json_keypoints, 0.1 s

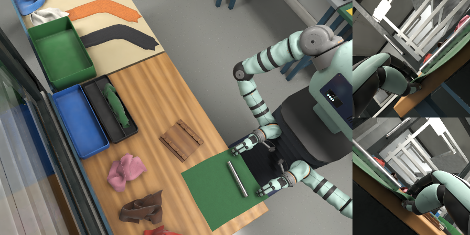R 380 -77 810, 77 -1 -64, 64 -1 77, 4, tips 13 32 103, 18 47 105, 3 49 104. L 382 113 808, 76 -1 -65, -65 1 -76, 7, tips 13 -31 105, 18 -51 105, 4 -49 105. Base. Camera 854 40 1938, -27 -31 -91, -86 49 8
{"right": {"points": [287.6, -76.2, 887.1, 372.0, -77.2, 801.0, 387.5, -77.5, 819.6], "thumb": [13.1, 31.6, 103.4], "index": [17.6, 47.5, 104.5], "middle": [3.3, 49.2, 104.4]}, "left": {"points": [290.5, 113.7, 885.5, 373.2, 112.7, 797.5, 390.8, 112.5, 818.3], "thumb": [12.8, -30.6, 104.6], "index": [17.6, -51.3, 105.4], "middle": [3.8, -49.5, 105.3]}, "base": [0.0, 0.0, 0.000]}

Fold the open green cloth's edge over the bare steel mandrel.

{"right": {"points": [287.6, -76.3, 887.1, 373.4, -77.3, 802.6, 386.2, -77.6, 818.0], "thumb": [15.1, 47.1, 97.9], "index": [16.6, 37.3, 100.9], "middle": [3.3, 43.5, 102.8]}, "left": {"points": [290.5, 113.7, 885.6, 375.5, 112.6, 800.4, 388.4, 112.4, 815.6], "thumb": [12.8, -35.1, 104.6], "index": [17.6, -45.7, 105.5], "middle": [3.8, -44.5, 105.3]}, "base": [0.0, 0.2, 0.000]}
